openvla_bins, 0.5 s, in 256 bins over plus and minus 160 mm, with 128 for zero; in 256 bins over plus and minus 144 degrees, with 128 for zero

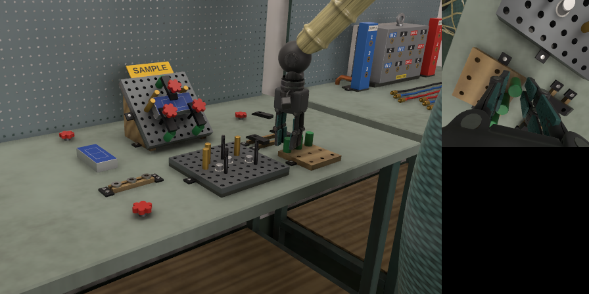R 189 -22 1287, -2 93 37, -81 -23 54, 33. Base. Camera 489, 3 -93 -36

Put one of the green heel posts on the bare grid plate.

128 128 128 128 128 128 0 128 128 128
